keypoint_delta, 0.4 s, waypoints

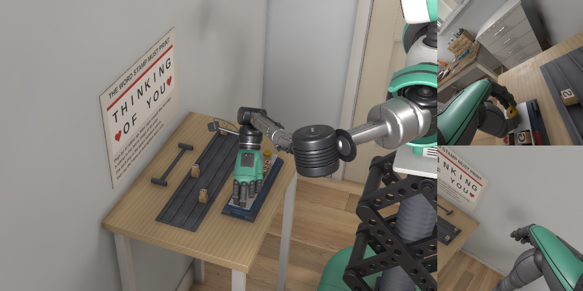R 243 661 1636, 0 100 0, -93 0 38, 96, tips 15 -12 123, 21 106 124, 4 106 125, -13 107 122, -28 104 102. L 59 1049 1154, 0 100 -3, 13 3 99, 17, tips 16 -31 124, 23 -62 125, 6 -64 125, -10 -40 65, -21 -39 58. Base. Camera 1939, 0 60 80, 100 0 0

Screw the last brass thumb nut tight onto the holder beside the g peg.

R500500500 L502500498504500484492501519t501486495i499506498m500508497r500500496l501499496 B500500500
